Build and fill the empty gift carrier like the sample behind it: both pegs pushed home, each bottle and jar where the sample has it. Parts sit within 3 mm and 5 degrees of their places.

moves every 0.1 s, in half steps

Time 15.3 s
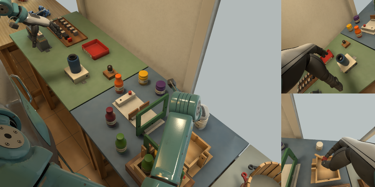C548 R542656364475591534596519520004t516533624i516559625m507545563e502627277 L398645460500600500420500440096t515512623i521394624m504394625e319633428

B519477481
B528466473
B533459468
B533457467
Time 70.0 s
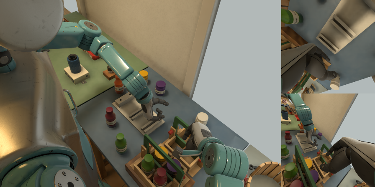C548 R535649334470594517532493594021t515522624i515572626m507544574e522621234 L527684392580549534526420554025t515481625i515425626m507457574e449623437

R465464444498464494500t500496500i500503500 L501496532478468501500
R465464444501464494500t500498500 L502494529478470501500t500502500i500498500
R467468445501464494500t500496500i500504500 L502496529478470501500
R469472451499466496500t500498500i500502500 L503496530477468500500t500502500i500498500
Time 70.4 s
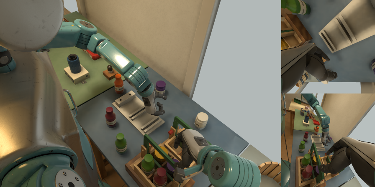C548 R526641320472596508502492600026t515519625i515575626m507544574e519613226 L527683400570557544510432573028t515483625i515423626m507457574e445623439

R478478464499476496500t500497500i500502500 L502496533477468500500
R486486478499484498500 L501494532480468500500t501502500i500498500
R493494490 L502494529478468501500
L503496530478470501500t500502500i500498500
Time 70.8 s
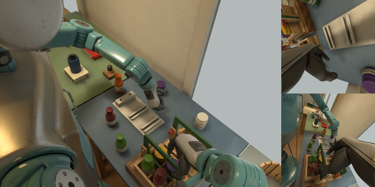C548 R523638315473596504489492599029t515517625i515577626m507544574e518609223 L527683406559564549493443582031t515485625i515422626m507457574e441624441

L504496532477470500500
L502496533477468500500t500502500i500498500
R500500500 L501494532478468501500
L502494533478470501500t500502500i500498500
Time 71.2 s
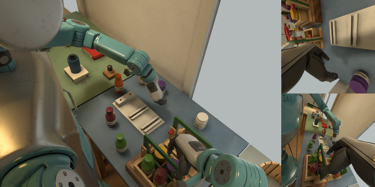C548 R523637315473596504489493599029t515516625i515577626m507544574e518609224 L527682413548572550473457587033t515487625i515420626m507457574e438624442

L502496533478470501500
L502496533477468500500t500502500i500498500
L503496530477468500500
L502494533480468500500t500502500i500498500
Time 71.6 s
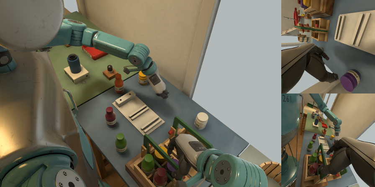C548 R523637315473596504489493599029t515516625i515577626m507544574e518609224 L527681420536581547454472584036t515488625i515418626m507457574e435624444

L502496533478468501500
L502496533478470501500t500502500
L502496533477470500500i500499500
L501494534477468500500t500502500i500498500
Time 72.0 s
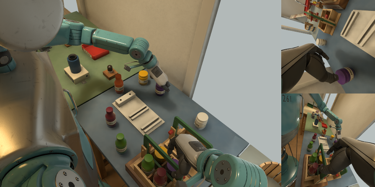C548 R523637315473596504489493599029t515516625i515577626m507544574e518609224 L527681427525588540435484575038t515490625i515416626m507457574e433624444

L501496534478468501500
L501496534478470501500t500502500i500498500
L502496533480470500500
L503496530482472499500
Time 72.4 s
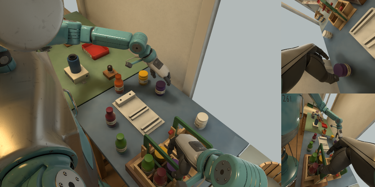C548 R523637315473596504489493599029t515516625i515577626m507544574e518609224 L527680434516595529418496557042t515492625i515414626m507457574e431624445

L501498522486480501500
L501498514491488502500
L500500507497494500500
hold
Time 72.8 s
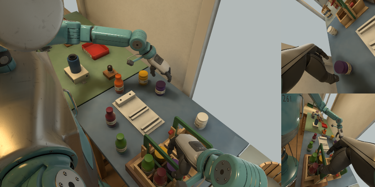C548 R523637315473596504489493599029t515516625i515577626m507544574e518609224 L527679438513596523412500548042t515493625i515414626m507457574e430624445

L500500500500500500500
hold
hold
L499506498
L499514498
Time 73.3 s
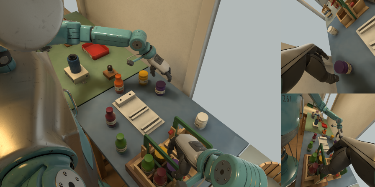C548 R523637315473596504489493599029t515516625i515577626m507544574e518609224 L527680438513596523412500548042t515493625i515414626m507457574e430625445

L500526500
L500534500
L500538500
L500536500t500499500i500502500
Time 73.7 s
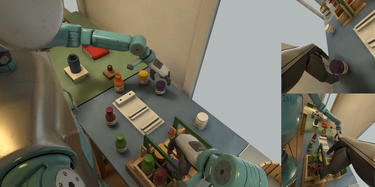C548 R523637315473596504489493599029t515516625i515577626m507544574e518609224 L527686438513596523412500548042t515493625i515414626m507457574e431627443

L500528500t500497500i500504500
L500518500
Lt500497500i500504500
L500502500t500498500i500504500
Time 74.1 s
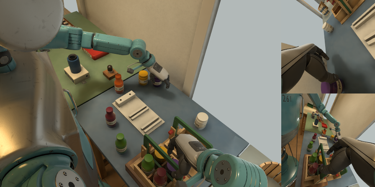C548 R523637315473596504489493599029t515516625i515577626m507544574e518609224 L527691438513596523412500548037t515490625i515418626m507457574e431629442

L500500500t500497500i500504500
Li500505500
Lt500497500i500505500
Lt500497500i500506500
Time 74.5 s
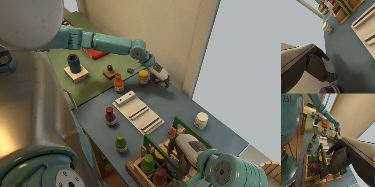C548 R523637315473596504489493599029t515516625i515577626m507544574e518609224 L527691438513596523412500548032t515487625i515423626m507457574e431629442

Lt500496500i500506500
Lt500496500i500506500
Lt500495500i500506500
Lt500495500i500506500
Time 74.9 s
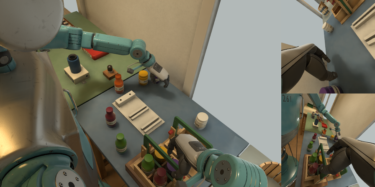C548 R523637315473596504489493599029t515516625i515577626m507544574e518609224 L527691438513596523412500548024t515483625i515430626m507457574e431629442

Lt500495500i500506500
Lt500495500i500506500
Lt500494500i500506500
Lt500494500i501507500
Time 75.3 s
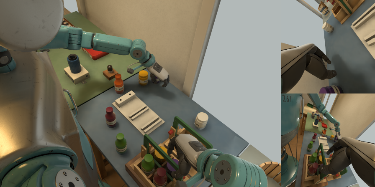C548 R523637315473596504489493599029t515516625i515577626m507544574e518609224 L527691438513596523412500548016t515478625i515436626m507457574e431629442

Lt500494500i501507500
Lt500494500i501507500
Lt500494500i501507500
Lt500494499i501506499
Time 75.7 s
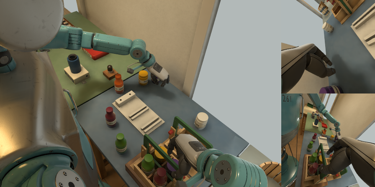C548 R523637315473596504489493599029t515516625i515577626m507544574e518609224 L527691438513596523412500548004t515470625i516445626m507457574e431629442

Lt500494499
L500494500t500498500i499495500
L500472503t500505500i498486500e497484512
L498454514t500501500i499492500e494474519
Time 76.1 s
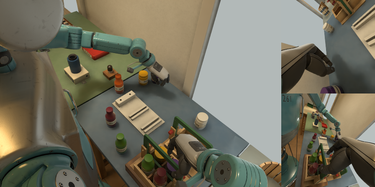C548 R523638315473596504489493599029t515516625i515577626m507544574e518610224 L527688438513596523412500548001t515467624i516444626m507457574e431627443

L492456543t500505500i499491500
L485468571t500501500i500497500
L482480583t500507500i500492500
L486484578t500502500i500498500
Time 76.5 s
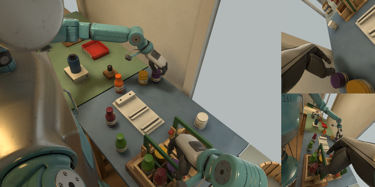C548 R523637315473596504489493599029t515516625i515577626m507544574e518610224 L525681448513596523412500548008t515470624i516437625m507457574e429622447

L489490558t500507500i500493500
L492494536t500510500i499490500
L498498517t500516500i499485500
Lt500517500i500484500
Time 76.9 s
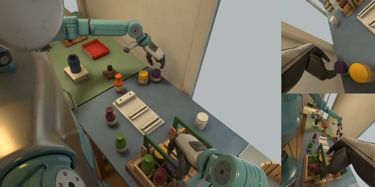C548 R523637315473596504489493599029t515516625i515577626m507544574e518610224 L523679459513597523412500548025t515481624i515425625m507457574e428621447

Lt500512500i500489500
hold
hold
hold
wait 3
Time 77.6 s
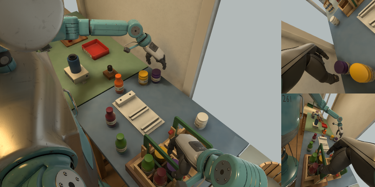C548 R523637315473596504489493599029t515516625i515577626m507544574e518610224 L523679459513596523412500548042t515493624i515414625m507457574e428621447

hold
L500506500
L500512500
L499524498
L499532498
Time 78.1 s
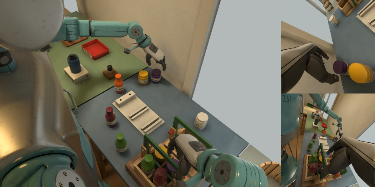C548 R523637315473596504489493599029t515516625i515577626m507544574e518610224 L523682459513596523412500548042t515493624i515414625m507457574e429622447

L500538500
L502536499t500496500i500502500
L502528499t500494500i500505500
L500516500
